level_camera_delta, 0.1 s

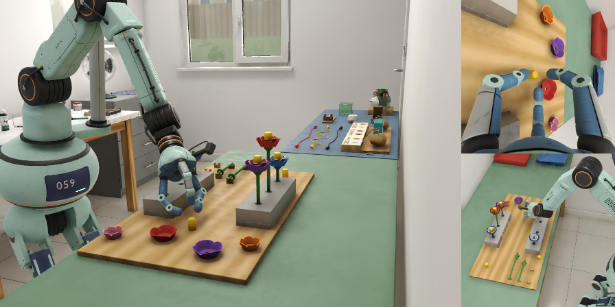R -103 344 902, 29 64 -71, -68 -38 -63, 34, tips 0 -25 147, 22 12 147, -21 13 146. Base. Camera 406, -1 25 97, 100 3 0

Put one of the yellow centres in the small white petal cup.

R505510489500500500501t500500500i500500500m500500500
